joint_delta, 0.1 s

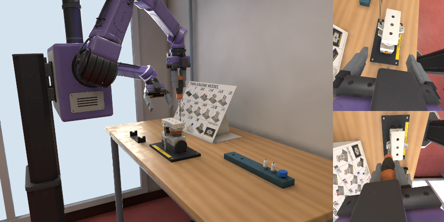R joints 157 -10 30 95 16 -71 134, 464 -21 295, 0 0 -100, -99 -14 0, 29. L joints 90 66 80 120 -45 -56 -38, 430 101 186, -1 -71 -71, -100 2 0, 94. Torso joints 796. Base. Camera -106 -1070 416, 43 88 -19, 90 -44 -4

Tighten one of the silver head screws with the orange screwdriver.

R483537530499448488379473 L500499500500499500501500 B500500500
